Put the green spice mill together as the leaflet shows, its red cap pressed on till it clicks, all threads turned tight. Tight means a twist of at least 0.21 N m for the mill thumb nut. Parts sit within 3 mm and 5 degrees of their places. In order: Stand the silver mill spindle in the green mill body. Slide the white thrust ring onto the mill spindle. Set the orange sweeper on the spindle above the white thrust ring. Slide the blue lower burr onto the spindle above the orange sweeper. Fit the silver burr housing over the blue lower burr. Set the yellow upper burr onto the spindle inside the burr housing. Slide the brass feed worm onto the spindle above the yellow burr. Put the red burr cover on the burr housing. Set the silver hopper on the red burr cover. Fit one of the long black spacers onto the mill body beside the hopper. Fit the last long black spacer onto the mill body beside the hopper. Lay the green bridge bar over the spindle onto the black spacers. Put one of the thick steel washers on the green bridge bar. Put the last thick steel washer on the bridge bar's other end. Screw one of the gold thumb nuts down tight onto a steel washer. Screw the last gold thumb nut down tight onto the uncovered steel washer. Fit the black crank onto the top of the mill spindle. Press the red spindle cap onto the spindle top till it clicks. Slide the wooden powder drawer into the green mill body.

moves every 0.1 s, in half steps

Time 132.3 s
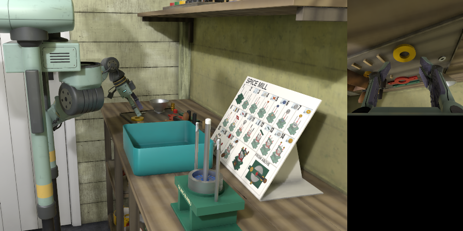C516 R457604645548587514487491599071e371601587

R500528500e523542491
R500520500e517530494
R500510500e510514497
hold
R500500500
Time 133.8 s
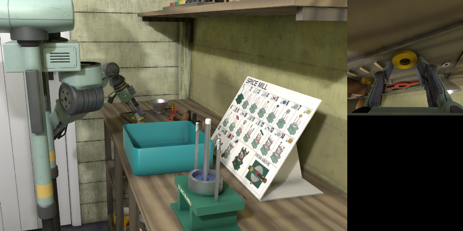C516 R457608645548587514487491599056e375608585

R502484498
R503464494e486464514
R511446476e476446517
R520440455e484452516
R532440435e484452514
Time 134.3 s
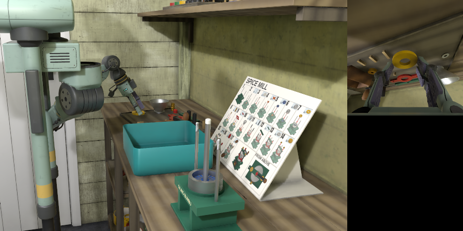C516 R459599640548587514487491599056e372600588

R540444420e484448514
R541448412e492452517
R543448412e505458524
R543448412e514458528
R543448412e523454533
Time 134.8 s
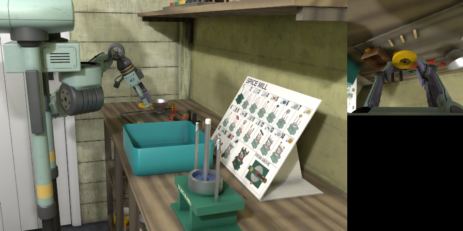C516 R470585618548587514487491599056e371587594

R540444410e529444536
R538444410e533440538
R538444410e535432538
R538446410e541426537
R538448408e547418534
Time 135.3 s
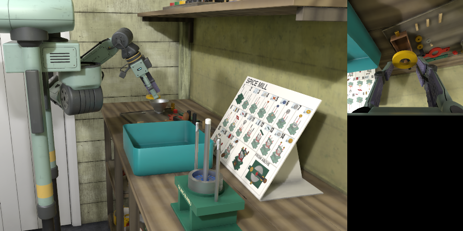C516 R480570594548587514487491599056e380570603

R538452408e552414529
R538456406e558410524
R538458404e565408519
R535460402e570406513
R537462400e575400504
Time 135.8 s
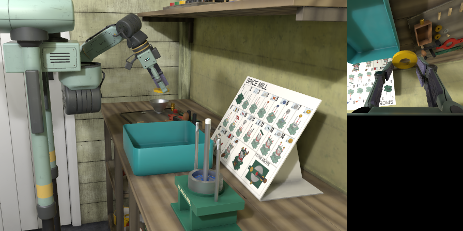C516 R489559569548587515487491599056e395545609

R537466398e585404499
R536470396e596412493
R534474396
R532476397e604422476
R532478395e632442476
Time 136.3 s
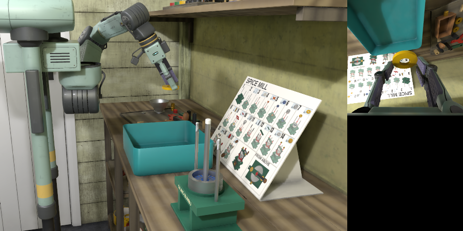C516 R498552542548587515487491599056e419521606

R532482393e657462471
R530484395e658472459
R528484395e652476443
R528482393e643478426
R526484394e626478416
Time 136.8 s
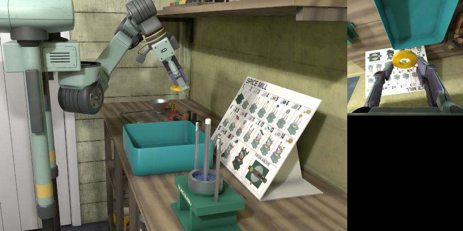C516 R506548514548587514487491599056e460512592

R524484394e621488407
R522486392e602486401
R522486392e583486398
R522486392e576492393
R520486394e572502391
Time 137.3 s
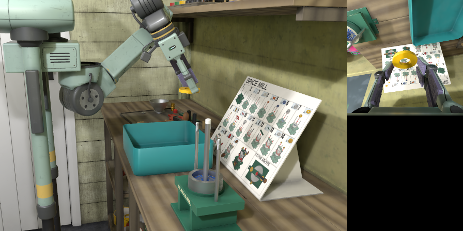C516 R512544486548587515487491599056e485508566

R520486390e563506386
R518486393e550506388
R518484391e539506386
R516486391e527506389
R516486391e517506389
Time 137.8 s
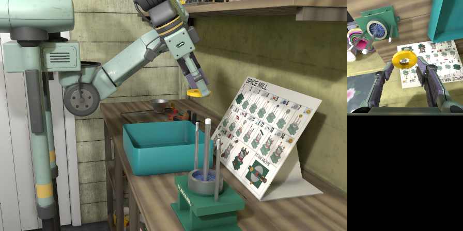C516 R516540457547587515487491599056e498509535

R514486397e508506396
R512488410e502506409
R511494430e497504432
R508498453
R505504475
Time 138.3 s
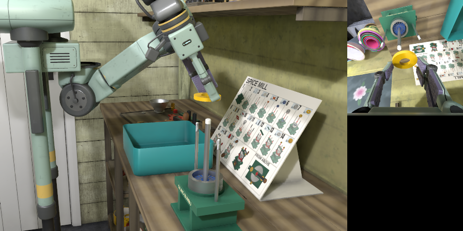C516 R519538436548587515487491599056e498510513

R503510490
R502510498
hold
hold
hold
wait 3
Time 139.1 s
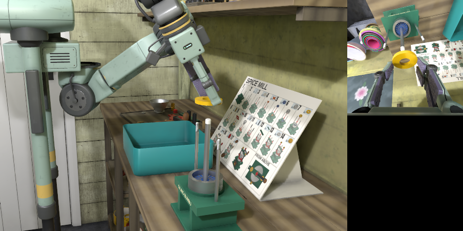C516 R520540434548587514487491599056e498511512

R500516498
R499532496
R499544496
R499550496
R500560500e515522506
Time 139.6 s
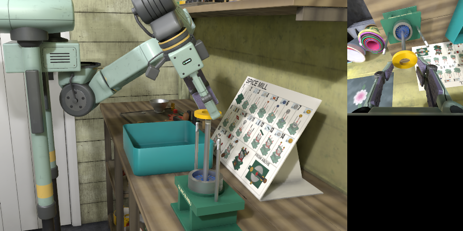C516 R519548433548586514487491599056e501515512

R500572502e515524510
R499586504e519532509
R499594504e523540507
R499594504e521540505
R500580502e516534502
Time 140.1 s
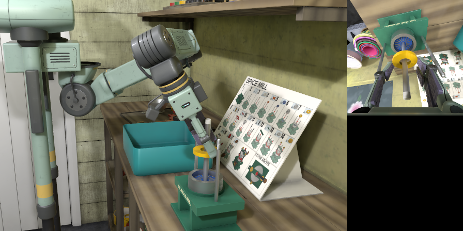C516 R519571434548586514487491599056e506524514

R500560500
R500540500
R498524500
R498514500
R500508500
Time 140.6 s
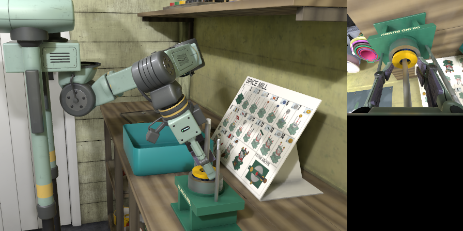C516 R519582434548587514487491599056e508529514

R500504500
hold
hold
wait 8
R502500500
hold
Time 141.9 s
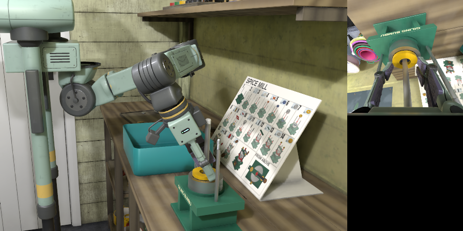C516 R519582434548587514487491599056e508529514

hold
hold
hold
R500500500500500500512
hold
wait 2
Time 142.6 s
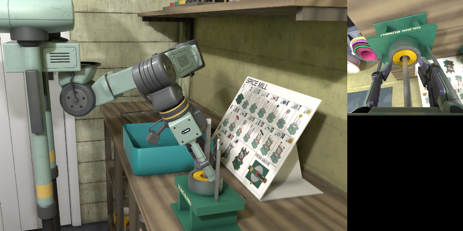C516 R520582434548587514487491599068e508529514

hold
hold
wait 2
R490484499
R475468495
R452460490e485474482
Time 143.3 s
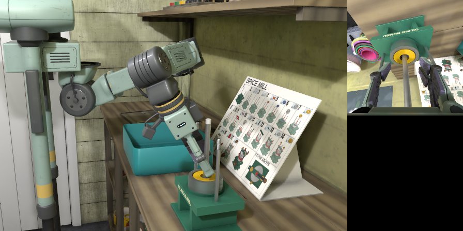C516 R516578434548587514487492599069e508528514

R432462491e483470476
R432470503
R443478524500498500469
R465480557
R485480585500496502500
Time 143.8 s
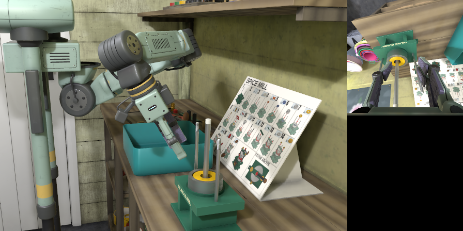C516 R502571441548586514487492599059e505522514

R496480603500494500500e501488597
R499480609500494500500e494490606
R497478611e491498610
R499480611500496502500e486506609
R499480613500494502500e479506614
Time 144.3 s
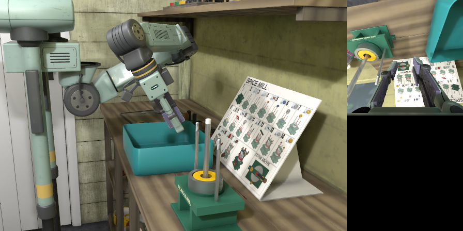C516 R501565469548587514483493598038e504521542

R499480615500494500500e456490623
R499478613500494500500e442488623
R497478615500494500500e426488625
R497482613500494502500e423504619
R497484613500494500500e411510617
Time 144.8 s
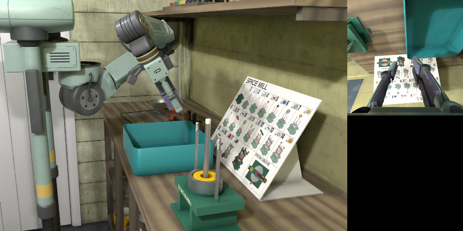C516 R501560499547587515479494598038e489520574

R497486615e394514613
R499486615500494500500e372508610
R497488615e364516599
R497492613500494500500e358522582
R497496613e346524569
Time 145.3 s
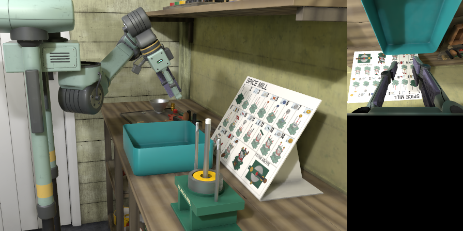C516 R500557529547587517474495597038e456526602

R497498611500496500500e345524549
R497500613500494500500e350532538
R497506613500494500500e370544526
R497512613e379548514
R497516611500496500500e392546505
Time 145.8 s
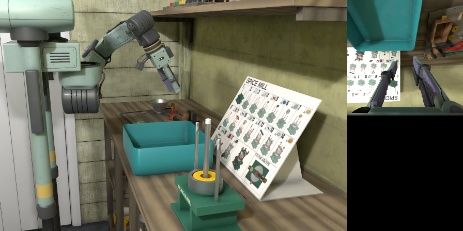C516 R499559559546587518471496596038e419536612

R497518611500494498500e412560504
R497518609500494498500e434568503
R497520611500494500500e443564500
R497522613
R497522609502494500500
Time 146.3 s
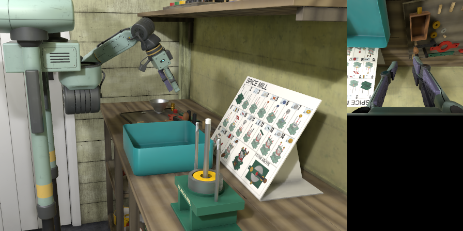C516 R499564588546587518468497595038e400553612

R499522609
R499522611500494500500e475540493
R499522611500494500500e475532493
R499522609e483528494
R499522611500494498500e487530496
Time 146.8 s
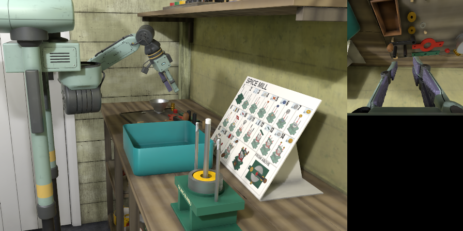C516 R498570617545587520464498593038e394563610

R499524609e500522498
R499524611500494500500e500520500
R501524611e508512503
R501524609502494500500e513508504
R501524611502494500500e517504506
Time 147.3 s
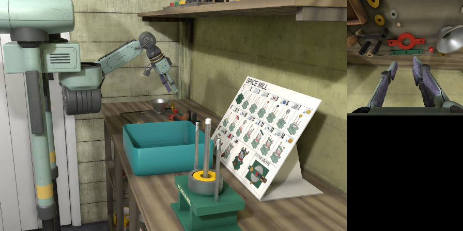C516 R497576647545587521460499591038e394568610

R500524607500496500500
R501524611500496500500
R501524611500494498500
R502526607
R502526607502494500500
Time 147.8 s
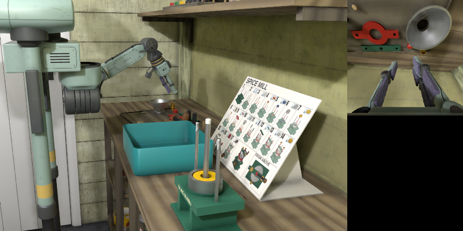C516 R496583676545587521457500590038e402569613

R503524600502494500500
R503522584
R504526558
R504530530502498500500
R506526511
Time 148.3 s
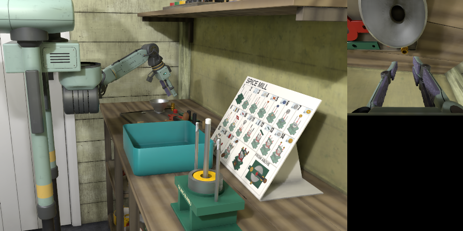C516 R496590692544587523455500589038e412569615

R506516501500498500500
R504510499
R502506500
hold
hold
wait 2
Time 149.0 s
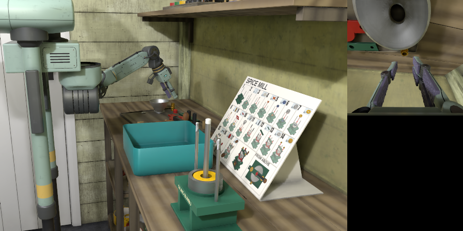C516 R496592692544587523454500589038e413571615

hold
R500516498
R499534496e492518497
R499546496e485522494
R499542496
R500532498
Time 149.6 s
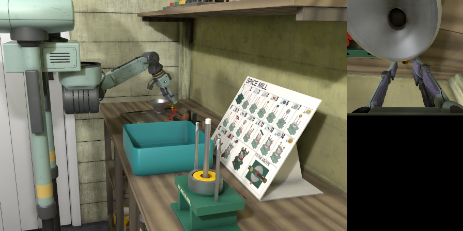C516 R496600691544587523454500589038e410575614

R500518500
R500512500
R500506500
hold
R500500500500500500472
